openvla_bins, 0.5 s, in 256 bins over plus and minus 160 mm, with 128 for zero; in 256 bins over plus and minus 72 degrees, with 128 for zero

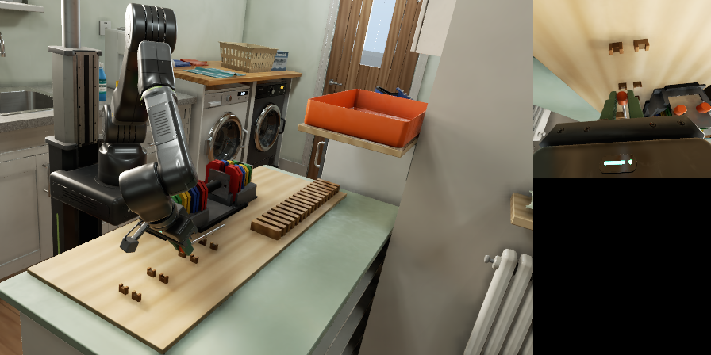R -187 157 946, 18 62 77, -85 -30 44, 19. Base. Camera 573, 14 -93 -35

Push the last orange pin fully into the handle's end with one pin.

154 63 155 121 155 141 22 128 128 128
